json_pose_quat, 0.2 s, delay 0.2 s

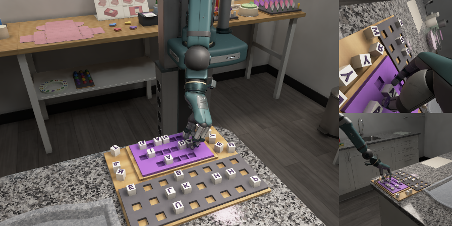R 532 -220 39, -1 -37 -93, 100 6 -4, 16, tips 15 25 125, 15 68 126, 6 44 72. Base. Camera 1143 -484 561, -80 26 -54, 31 95 0
{"arm": {"position": [0.532, -0.220, 0.039], "rotation": [0.125, 0.672, 0.716, -0.144], "gripper": 0.016, "thumb": [0.015, 0.025, 0.125], "index": [0.015, 0.068, 0.126], "middle": [0.006, 0.044, 0.072]}, "base": [0.000, 0.000, 0.000]}

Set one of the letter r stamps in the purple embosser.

{"arm": {"position": [0.532, -0.220, 0.042], "middle": [0.006, 0.044, 0.074]}}
